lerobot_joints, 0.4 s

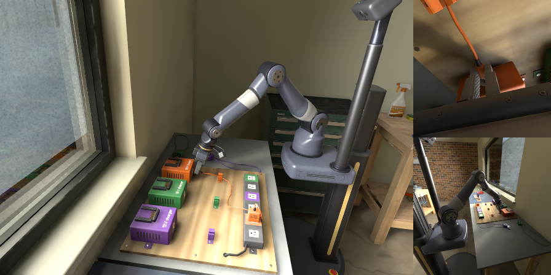R joints -29 55 70 -12 42 42, 592 253 50, 26 -2 -97, 10 100 1, 12. Torso joints 538. Base. Camera 447 1289 693, 10 -91 -41, -99 -13 4
{"j1.pos": -28.5, "j2.pos": 55.1, "j3.pos": 70.4, "j4.pos": -12.2, "j5.pos": 42.3, "j6.pos": 42.4, "grip.pos": 11, "t1.pos": 537.8, "forward.pos": 0.0, "left.pos": 0.0, "turn_left.pos": 0.0}

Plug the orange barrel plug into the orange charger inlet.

{"j1.pos": -26.5, "j2.pos": 57.6, "j3.pos": 64.7, "j4.pos": -7.9, "j5.pos": 45.9, "j6.pos": 32.7, "grip.pos": 0, "t1.pos": 537.7, "forward.pos": 0.0, "left.pos": 0.0, "turn_left.pos": 0.0}
